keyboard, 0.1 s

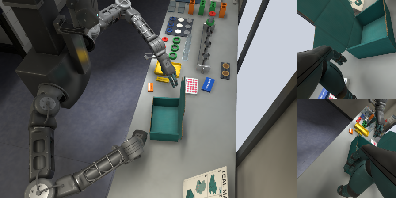R -74 1054 481, 2 100 -1, 20 0 98, 42, tips 15 19 124, 21 75 126, 4 76 125, -13 76 122. L 103 1064 910, 20 98 4, -50 7 86, 96, tips 15 12 123, 24 -105 124, 6 -106 125, -10 -40 66. Base. Camera 1178, -2 81 58, 100 2 0

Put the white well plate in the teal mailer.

L> d16 f4 w6 k1 q7 j1
